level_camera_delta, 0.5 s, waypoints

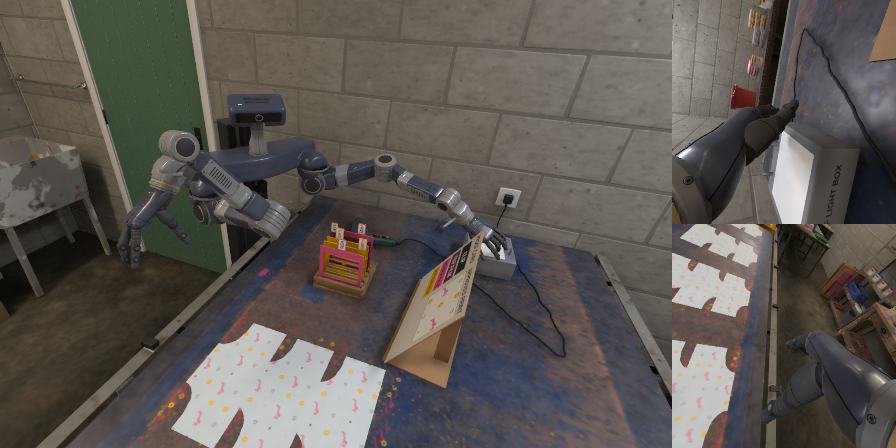R -371 447 606, 14 99 -6, -68 5 -73, 96, tips 15 -12 123, 21 106 124, 4 106 125, -13 107 122, -28 104 102. L 584 682 1015, 49 83 25, -58 10 81, 0, tips 69 -88 86, 29 -112 119, -3 -86 131, -19 -111 121, -42 -95 104. Base. Camera 790, 2 51 86, 100 -5 0

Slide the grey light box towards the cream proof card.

R501501499500500500500t500500500 L537495513470476504512t500500500i500500500m508468495r500500500l500499500 B500500498
